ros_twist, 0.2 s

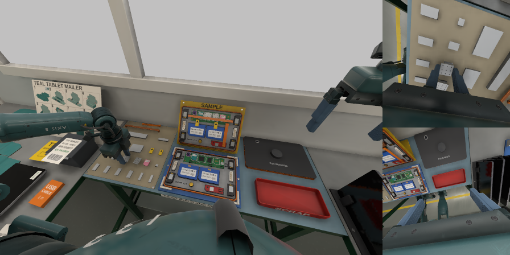R 386 -255 1058, 0 0 -100, 0 -100 0, 110. L 385 357 774, 0 1 -100, 100 4 0, 29. Base. Head 12 43. Camera 110 17 1266, 71 15 -69, 21 -98 0

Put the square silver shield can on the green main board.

right_twist: {linear: {x: 0.000, y: 0.000, z: 0.000}, angular: {x: 0.00, y: 0.00, z: 0.00}}
right_gripper: {position: 0.110}
left_twist: {linear: {x: 0.006, y: -0.032, z: 0.055}, angular: {x: 0.00, y: 0.00, z: 0.00}}
left_gripper: {position: 0.025}
cmd_vel: {linear: {x: 0.000, y: 0.000}, angular: {z: 0.00}}
head: {pan: 0.00, tilt: 0.00}
